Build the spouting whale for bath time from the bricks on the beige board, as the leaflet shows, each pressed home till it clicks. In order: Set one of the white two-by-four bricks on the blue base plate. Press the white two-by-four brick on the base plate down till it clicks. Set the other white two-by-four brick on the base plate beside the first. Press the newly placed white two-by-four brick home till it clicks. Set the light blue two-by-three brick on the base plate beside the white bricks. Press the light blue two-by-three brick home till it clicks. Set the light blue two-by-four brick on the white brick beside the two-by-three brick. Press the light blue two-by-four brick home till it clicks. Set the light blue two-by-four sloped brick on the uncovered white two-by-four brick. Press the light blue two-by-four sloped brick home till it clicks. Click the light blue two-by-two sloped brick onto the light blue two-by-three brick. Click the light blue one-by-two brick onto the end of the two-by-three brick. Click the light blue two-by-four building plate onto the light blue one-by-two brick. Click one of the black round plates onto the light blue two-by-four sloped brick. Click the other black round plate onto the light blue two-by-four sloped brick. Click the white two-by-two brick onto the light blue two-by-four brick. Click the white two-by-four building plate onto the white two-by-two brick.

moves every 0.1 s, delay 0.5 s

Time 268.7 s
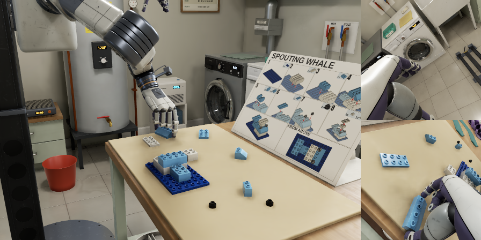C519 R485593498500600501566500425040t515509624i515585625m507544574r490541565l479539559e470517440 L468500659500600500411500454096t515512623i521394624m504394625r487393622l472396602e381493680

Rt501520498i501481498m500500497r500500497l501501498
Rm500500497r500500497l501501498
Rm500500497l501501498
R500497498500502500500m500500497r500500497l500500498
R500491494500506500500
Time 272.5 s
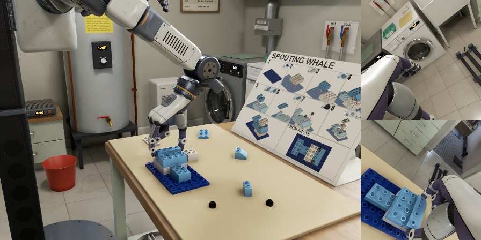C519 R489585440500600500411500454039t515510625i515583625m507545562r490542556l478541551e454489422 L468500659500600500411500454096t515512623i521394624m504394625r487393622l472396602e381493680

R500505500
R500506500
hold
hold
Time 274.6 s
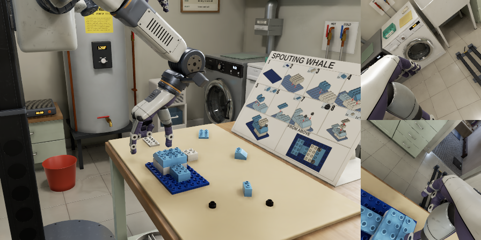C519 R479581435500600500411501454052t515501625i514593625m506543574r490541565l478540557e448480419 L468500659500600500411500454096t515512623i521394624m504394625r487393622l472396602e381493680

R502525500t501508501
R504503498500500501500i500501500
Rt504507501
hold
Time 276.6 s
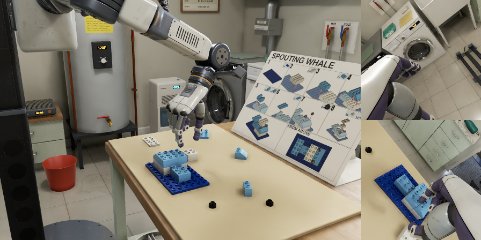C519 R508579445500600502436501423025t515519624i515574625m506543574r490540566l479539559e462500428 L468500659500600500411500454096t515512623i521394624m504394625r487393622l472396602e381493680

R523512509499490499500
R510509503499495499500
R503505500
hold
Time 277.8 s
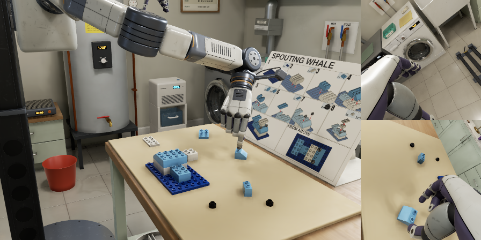C519 R538586456499600500473499404028t515517624i515577625m506543574r490540566l479539559e475514444 L468500659500600500411500454096t515512623i521394624m504394625r487393622l472396602e381493680

R500505500
hold
hold
hold
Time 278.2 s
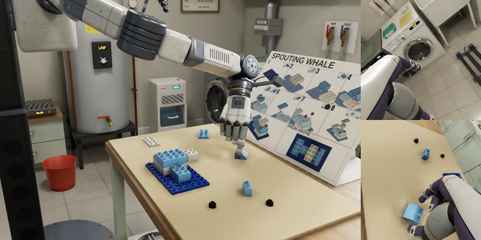C519 R538591456501600500474500403028t515517624i515577625m506543574r490540566l479539559e475516445 L468500659500600500411500454096t515512623i521394624m504394625r487393622l472396602e381493680

Rt500512500i500488500
hold
Rt500511500i500487500
Rt500499500i500497499
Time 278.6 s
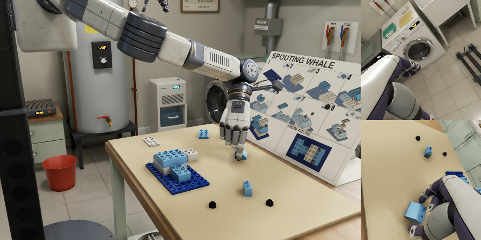C519 R538593456501600500474500403028t515517624i515577625m506543574r490540566l479539559e475517446 L468500659500600500411500454096t515512623i521394624m504394625r487393622l472396602e381493680

Rt501506498i501491497m500500498r500500499l500500499
Rt501514496i502485495m500500497r500500497l500500497
Rt502520495i503483495m500500497
Rt502519495m500500497r500500497l501500497
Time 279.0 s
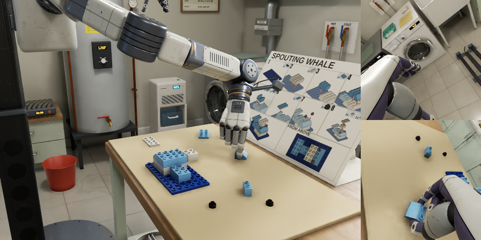C519 R538593456501600500474500403016t515525625i515568626m506543574r490540566l479539559e475517446 L468500659500600500411500454096t515512623i521394624m504394625r487393622l472396602e381493680

Rt502520495i503483495m500500497r500500497
Rm500500497r500500497l501501498
Rt502519495m500500497r500500497l500500498
hold
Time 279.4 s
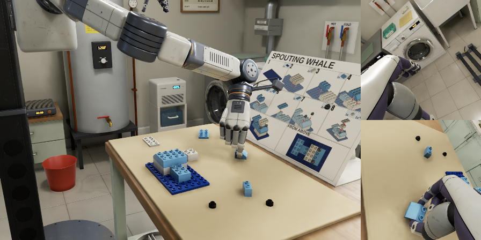C519 R538593456501600500474500403015t515525624i515566625m506543572r490540564l479539557e475517446 L468500659500600500411500454096t515512623i521394624m504394625r487393622l472396602e381493680

R500495500i501482494m500500497r500501497l500500498
R499486499
R493475494500504500500m500500497r500501498l500501498
R484466487500510500500
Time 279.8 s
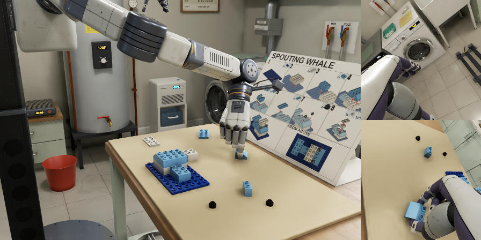C519 R538593456501600500474500403014t515525624i517566625m506544568r490540560l479540554e475517446 L468500659500600500411500454096t515512623i521394624m504394625r487393622l472396602e381493680

R473467479500516500500m500501498r499501499l500501499
R464475473501520501500
R458484468501524501500
R456491467500526501500r500501499l500501500
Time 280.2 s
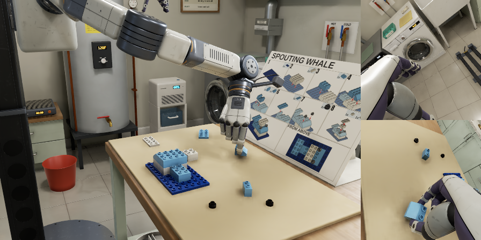C519 R536585455501600500470500405015t515525624i515566625m506544564r490541557l479540552e474514443 L468500659500600500411500454096t515512623i521394624m504394625r487393622l472396602e381493680

R454497466500526501500
R455503466501526501500
R459509469501524501500
R464515472500521501500
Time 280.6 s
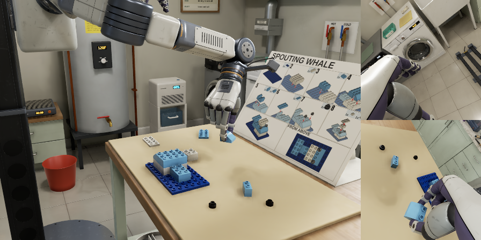C519 R523576445501600500447501416015t515525624i515566625m506545563r490542557l478541551e466504432 L468500659500600500411500454096t515512623i521394624m504394625r487393622l472396602e381493680

R474519480500515501500
R486519490500508501500
R496514497500503500500
hold
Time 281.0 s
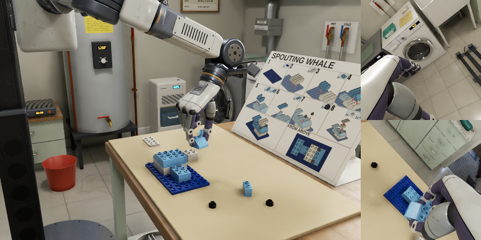C519 R504577431500600500419501441015t515525624i515566625m506545563r490543556l478542551e456492423 L468500659500600500411500454096t515512623i521394624m504394625r487393622l472396602e381493680

R500501500
hold
hold
R499500500
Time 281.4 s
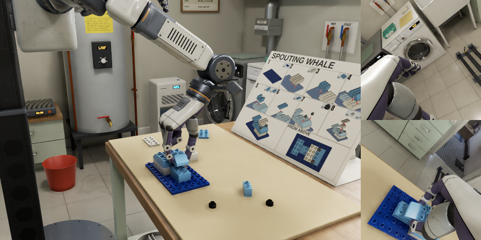C519 R497584426500600500412500453015t515525624i515566625m506545563r490543556l478542551e455490422 L468500659500600500411500454096t515512623i521394624m504394625r487393622l472396602e381493680

R498500501500499500500
R498500502
R498501501
hold
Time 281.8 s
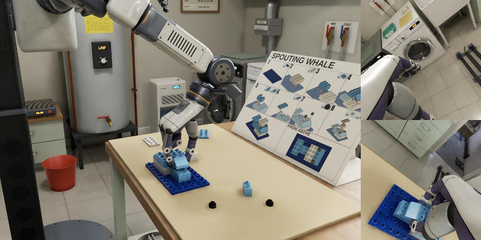C519 R497584426500600500411500453015t515525624i515566625m506545563r490543556l478542551e455490422 L468500659500600500411500454096t515512623i521394624m504394625r487393622l472396602e381493680

R500502500
R500502500
R500503500
R500504500
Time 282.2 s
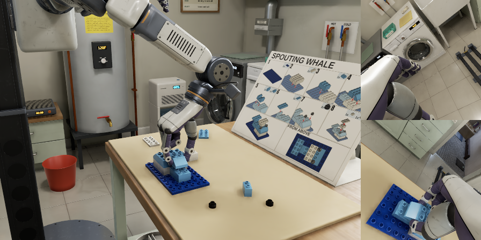C519 R496585426500600500412500453015t515525624i515566625m506545563r490543556l478542551e455490422 L468500659500600500411500454096t515512623i521394624m504394625r487393622l472396602e381493680

R500505501t501519495
R500506501
R500508500
R500509500
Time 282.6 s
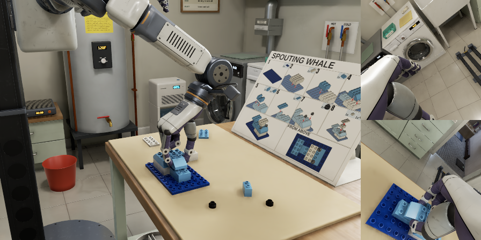C519 R496586426500600500412500453015t515525624i515566625m506545563r490543556l478542551e455490422 L468500659500600500411500454096t515512623i521394624m504394625r487393622l472396602e381493680

R500508500
hold
hold
R501503500
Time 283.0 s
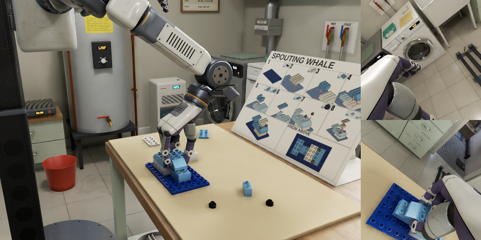C519 R496587426500600500412500453015t515525624i515566625m506545563r490543556l478542551e455491423 L467500659500600500411500454096t515512623i521394624m504394625r487393622l472396602e381493680

R501500500
R500500500
hold
hold
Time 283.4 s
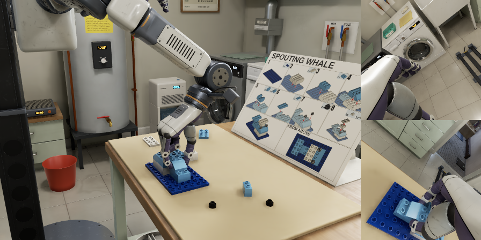C519 R496587426501600500412500453015t515525624i515566625m506545563r490543556l478542551e455491423 L467500660500600500411500454096t515512623i521394624m504394625r487393622l472396602e381493680

Rt500514496i502486496
Rt500505499i501495499
R500500500t500499500i500501500
Rt500497500i500503500
